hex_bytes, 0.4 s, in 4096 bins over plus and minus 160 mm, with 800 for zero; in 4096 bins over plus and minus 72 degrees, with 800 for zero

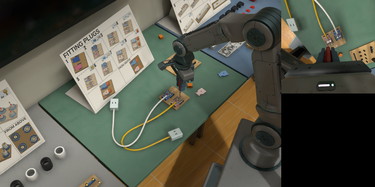R 140 1058 943, 0 100 0, -38 0 92, 20. Base. Camera 1932, -2 76 65, 100 2 0

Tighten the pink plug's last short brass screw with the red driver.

8027E08218007FF7F1DDA800800800
